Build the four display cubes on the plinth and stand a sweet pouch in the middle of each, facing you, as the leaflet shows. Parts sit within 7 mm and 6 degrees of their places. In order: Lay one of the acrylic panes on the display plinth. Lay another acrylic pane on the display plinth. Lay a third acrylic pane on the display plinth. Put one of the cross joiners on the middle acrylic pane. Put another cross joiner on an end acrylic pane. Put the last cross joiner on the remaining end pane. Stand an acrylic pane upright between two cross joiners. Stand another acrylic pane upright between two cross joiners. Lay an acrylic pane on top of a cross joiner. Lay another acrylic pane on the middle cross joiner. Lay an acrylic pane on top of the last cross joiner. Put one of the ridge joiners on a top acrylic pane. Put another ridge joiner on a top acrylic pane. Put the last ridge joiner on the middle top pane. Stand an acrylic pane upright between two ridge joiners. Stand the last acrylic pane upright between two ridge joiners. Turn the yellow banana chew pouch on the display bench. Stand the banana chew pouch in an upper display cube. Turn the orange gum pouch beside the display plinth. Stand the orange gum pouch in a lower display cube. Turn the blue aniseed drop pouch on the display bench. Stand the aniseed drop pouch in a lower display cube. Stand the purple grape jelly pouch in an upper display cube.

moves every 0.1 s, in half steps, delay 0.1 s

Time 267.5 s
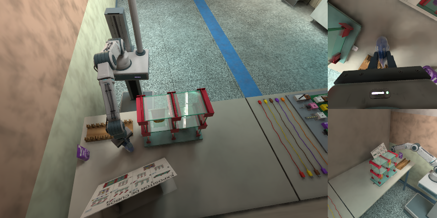C558 R439723326500600501435500424023e420632406

R500500500500440500500
R500500500500434500500
R501500502500432500500
R500500500500432500500
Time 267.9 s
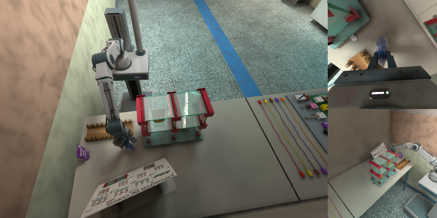C558 R440722326500600501471500404023e418633406

R500498500500432500500
R500498500500432500500
R498500501500434500500
R498500501500434500500
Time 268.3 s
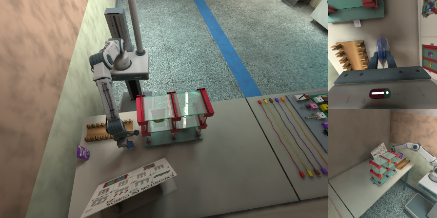C558 R440723326499600500526500403023e414633405

R498500501500438500500
R501502502500446500500
R501508502500462500500
R500510500500476500500
